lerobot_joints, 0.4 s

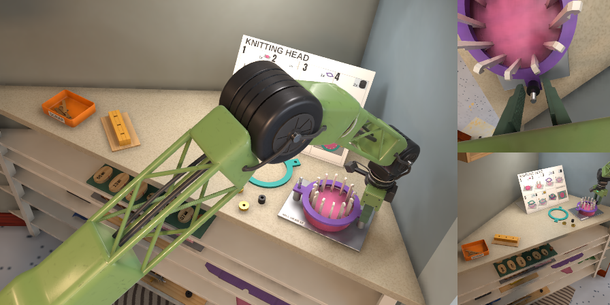R joints 17 53 77 0 50 60, 980 -278 56, 0 0 -100, 97 23 0, 34. Torso joints 618. Camera 142 -465 1004, 56 44 -70, 66 -75 5
{"j1.pos": 16.8, "j2.pos": 52.9, "j3.pos": 77.2, "j4.pos": -0.1, "j5.pos": 49.7, "j6.pos": 60.0, "grip.pos": 33, "t1.pos": 618.3}

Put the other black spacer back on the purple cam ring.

{"j1.pos": 16.8, "j2.pos": 52.3, "j3.pos": 77.1, "j4.pos": -0.1, "j5.pos": 50.3, "j6.pos": 60.0, "grip.pos": 32, "t1.pos": 618.4}
